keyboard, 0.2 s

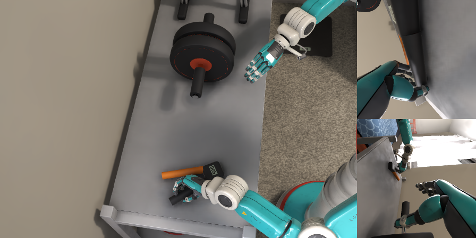R 116 838 583, -66 74 -13, -32 -43 -84, 63, tips 10 -8 81, 14 68 83, 3 70 83, -8 70 80, -18 68 68. L -85 957 303, -66 68 -31, 42 -1 -91, 17, tips 10 -16 82, 14 -43 83, 3 -43 83, -8 -37 80, -18 -38 72. Camera 969, -9 87 48, 100 10 0

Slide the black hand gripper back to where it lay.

L> r2 z4 thumb 0 9 2 index 0 -7 1 middle 0 -5 1 ring 0 -4 0 little 0 -4 0
